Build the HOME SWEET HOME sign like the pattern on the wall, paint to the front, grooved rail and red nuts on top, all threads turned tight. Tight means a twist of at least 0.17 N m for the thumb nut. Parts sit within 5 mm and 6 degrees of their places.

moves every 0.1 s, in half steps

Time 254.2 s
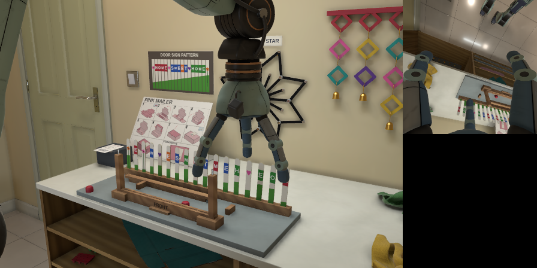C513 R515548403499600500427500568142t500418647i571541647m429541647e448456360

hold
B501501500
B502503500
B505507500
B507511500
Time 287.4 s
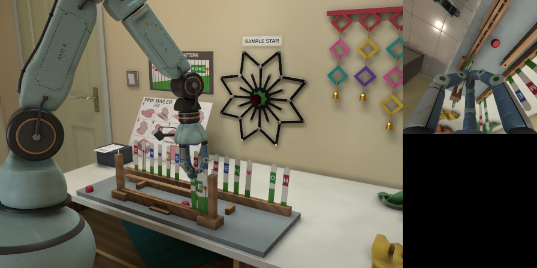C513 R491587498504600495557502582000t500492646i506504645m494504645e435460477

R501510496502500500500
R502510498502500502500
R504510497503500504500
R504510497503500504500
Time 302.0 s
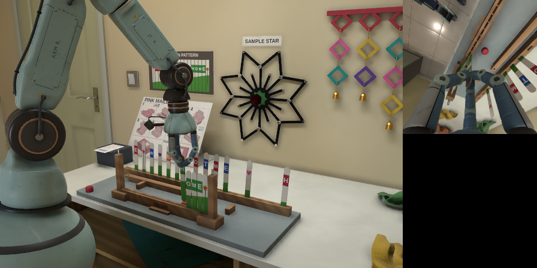C513 R483580504503600496557501582000t500493645i506505645m494505645e428457476

R499506496498496500500
R497508494498496502500
R497510496
R500512498498498500500
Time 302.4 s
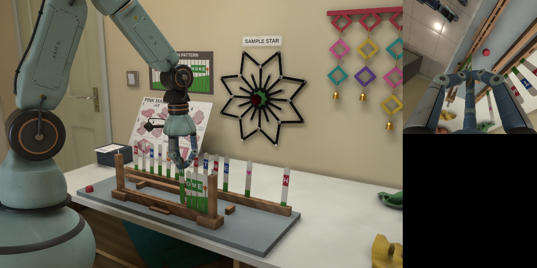C513 R483582504503600496556502583000t500492646i506504645m494504645e428458476

R500512500
R500512502500500500500
R500510500
R500510500
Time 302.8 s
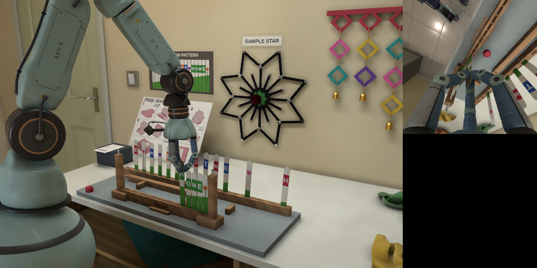C513 R483584504503600495555503583000t500492646i506504645m494504645e430458477

R500512498m519484483
R500512498502500500500
R500512498
R497512496502500498500
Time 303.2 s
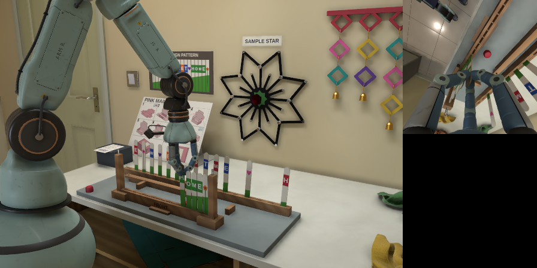C513 R483586503503600496555502583000t500492646i506504645m494504645e432459478

R499510496502500500500
R504510497502500502500
R504510497503500504500i482483484
R504510497503500504500
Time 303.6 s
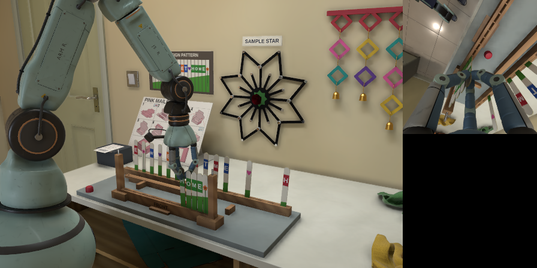C513 R483589503503600497555501583000t500492646i506504645m494504645e433460478

R502508498
Rm518483484
R500500500
hold
hold
hold
hold
hold
Rt500521487i483482484
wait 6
Ri484482485m517483485
hold
hold
hold
hold
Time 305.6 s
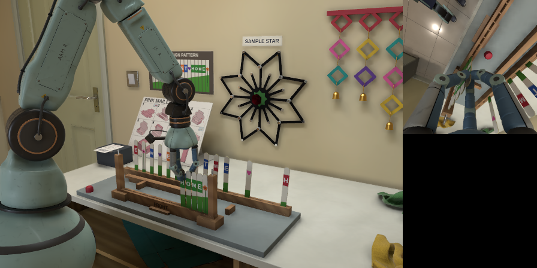C513 R483590503501600499555500583000t500492646i506504645m494504645e434460478

hold
hold
hold
hold
hold
hold
hold
Rt500522486i485482485m516483485
hold
hold
hold
hold
hold
hold
hold
Ri485482486m515483486
hold
hold
hold
hold
hold
hold
Rt500522485i486481486
hold
hold
hold
hold
hold
Ri487481486m514483486
hold
hold
hold
hold
hold
hold
Rt500523485i487481487m513483487
hold
hold
hold
hold
hold
hold
hold
hold
hold
hold
hold
hold
hold
hold
Rm512482487
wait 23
Rt500524484i488482488m512482488
hold
hold
hold
hold
hold
hold
hold
hold
hold
hold
hold
hold
hold
hold
hold
hold
hold
hold
hold
Rt500519488i488490491m511490491
Rt500507497i497495498m503495498
R500500502t500499500i501500500m499500500
Rt500496500i503501500m497501500
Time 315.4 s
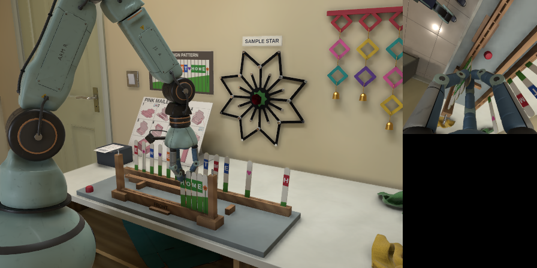C513 R483590503501600498555501583002t500490647i507505646m492505646e434460479

Rt500495499i504502499m496502499
Rt500494499i507503500m493503500
Rt500495500i507503501m494503501
Ri504502502
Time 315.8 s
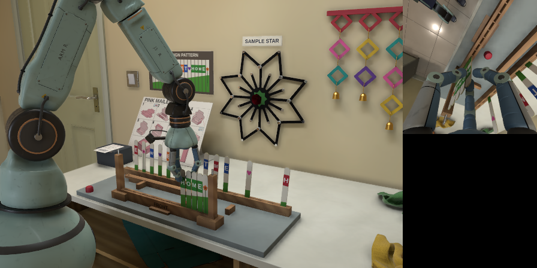C513 R483590503501600498555501583016t500484646i514508646m486507646e434460479

R500498500t500499501i502501501
R500482500
R500462502
R496442511
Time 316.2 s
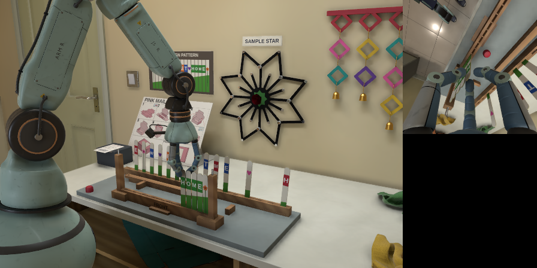C513 R483584503501600499555501583017t500483647i515508647m486508646e432459477

R489436527
R479454559500502502500
R470478589
R466494606
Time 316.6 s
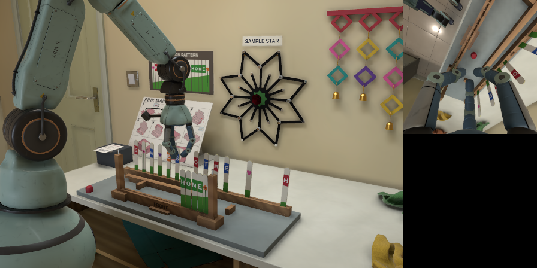C513 R478576517501600498556501583017t500483647i515508647m486508646e426457477

R464500609
R463500605502500502500
R464500607
R464502607
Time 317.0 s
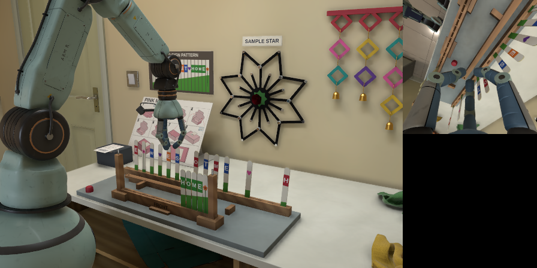C513 R470576540501600498556501583017t500483647i515508647m486508646e427460486

R464502607
R463500605502502502500
R465502605
R466514598
